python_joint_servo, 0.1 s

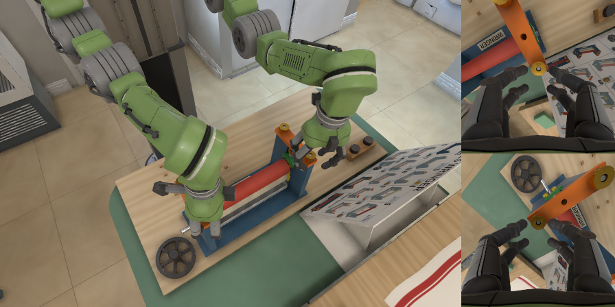R joints -8 32 47 30 126 139 -11, 640 -121 237, 0 -1 -100, -82 57 0, 32, tips 19 -24 146, 18 24 147, -18 24 146, -18 -25 146. L joints -4 37 29 49 115 153 3, 644 155 239, -1 0 -100, 45 89 0, 33, tips 19 24 147, 18 -24 147, -18 -24 147, -18 24 147. Torso joints 842. Base. Camera 851 -181 800, -48 26 -83, 51 86 -3
right.servo_j([-0.138, 0.555, 0.823, 0.518, 2.203, 2.431, -0.192])
right.gripper.move(0.032)
right.move_thumb(0.019, -0.024, 0.146)
right.move_index(0.018, 0.024, 0.147)
right.move_middle(-0.018, 0.024, 0.146)
right.move_ring(-0.018, -0.025, 0.146)
left.servo_j([-0.076, 0.646, 0.505, 0.851, 2.012, 2.678, 0.053])
left.gripper.move(0.033)
left.move_thumb(0.019, 0.024, 0.147)
left.move_index(0.018, -0.024, 0.147)
left.move_middle(-0.018, -0.024, 0.147)
left.move_ring(-0.018, 0.024, 0.147)
torso.move(0.842)
base.move(0.000, 0.000, 0.000)

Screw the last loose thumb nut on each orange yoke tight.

right.servo_j([-0.142, 0.502, 0.940, 0.432, 2.234, 2.398, -0.668])
right.gripper.move(0.033)
right.move_ring(-0.018, -0.024, 0.146)
left.servo_j([-0.063, 0.681, 0.408, 0.938, 1.956, 2.737, 0.493])
left.move_thumb(0.019, 0.025, 0.147)
left.move_ring(-0.018, 0.023, 0.146)
